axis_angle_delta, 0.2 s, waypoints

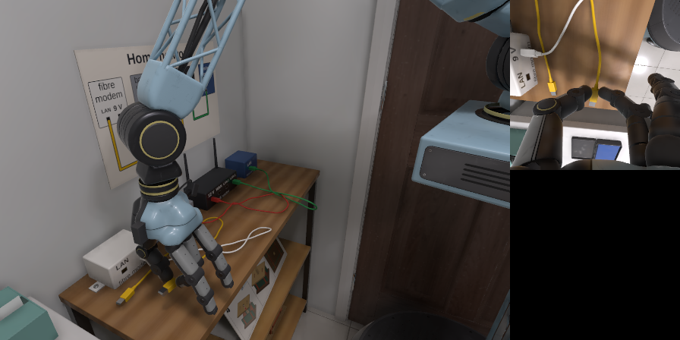R 456 545 76, 1 2 -100, -94 -35 -2, 9, tips 0 -17 175, 30 96 176, 0 15 177, -30 97 176. Camera 55 731 483, 63 -65 -43, -72 -69 -2

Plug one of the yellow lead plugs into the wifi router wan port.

position: -2.9 -4.1 1.0; rotation: -0.04 0.07 -1.00 13.6; gripper: 0.0; thumb: 0.0 1.4 -0.6; index: 0.0 -0.2 0.1; middle: 0.0 -2.1 -1.0; ring: 0.0 -0.2 0.1
